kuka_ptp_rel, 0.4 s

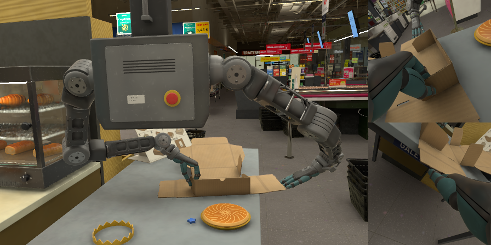R joints 5 58 -22 53 114 -75 -119, 355 -551 781, 2 8 -100, 21 97 8, 28, tips 55 104 74, 26 141 101, 5 153 103, -17 145 97. L joints 24 25 -66 105 53 -54 -18, 310 -80 859, -16 -12 -98, -18 98 -9, 0, tips 16 -41 125, 21 -54 125, 4 -53 126, -12 -52 121. Torso joints 455. Base. Camera -947 -169 1344, 98 9 -17, 8 -100 -4

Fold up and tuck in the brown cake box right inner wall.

R: PTP_REL {A1 -9.28, A2 7.13, A3 3.98, A4 13.71, A5 4.14, A6 4.69, A7 6.40}
R: GRIP(28.2)
L: PTP_REL {A1 -0.01, A2 0.05, A3 0.00, A4 0.05, A5 0.00, A6 -0.01, A7 0.01}
